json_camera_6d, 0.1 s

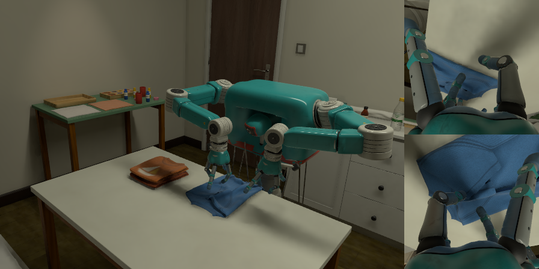R 61 175 1258, -3 95 32, 92 15 -36, 29, tips 0 -21 123, 92 0 112, 0 21 123, -92 0 113. L 230 193 1180, -10 89 43, 55 42 -73, 36, tips 0 24 123, 92 0 112, 0 -25 123, -96 0 109. Base. Camera 655, 3 -94 -33
{"right": {"position": [0.061, 0.175, 1.258], "rotation": [0.392, -0.287, 0.874, 0.919, 0.152, -0.363], "gripper": 0.029, "thumb": [0.000, -0.021, 0.123], "index": [0.092, 0.000, 0.112], "middle": [0.000, 0.021, 0.123], "ring": [-0.092, 0.000, 0.113]}, "left": {"position": [0.230, 0.193, 1.180], "rotation": [0.832, -0.161, 0.531, 0.545, 0.417, -0.727], "gripper": 0.036, "thumb": [0.000, 0.024, 0.123], "index": [0.092, 0.000, 0.112], "middle": [0.000, -0.025, 0.123], "ring": [-0.096, 0.000, 0.109]}, "base": [0.000, 0.000, 0.000]}

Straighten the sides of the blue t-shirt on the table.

{"right": {"position": [0.062, 0.185, 1.261], "rotation": [0.387, -0.285, 0.877, 0.922, 0.134, -0.364], "gripper": 0.024, "thumb": [0.000, -0.018, 0.122], "index": [0.096, 0.000, 0.108], "middle": [0.000, 0.018, 0.122], "ring": [-0.097, 0.000, 0.108]}, "left": {"position": [0.230, 0.193, 1.180], "rotation": [0.832, -0.161, 0.531, 0.545, 0.417, -0.727], "gripper": 0.036, "thumb": [0.000, 0.025, 0.123], "index": [0.096, 0.000, 0.108], "middle": [0.000, -0.026, 0.123], "ring": [-0.096, 0.000, 0.109]}, "base": [0.000, 0.000, 0.000]}
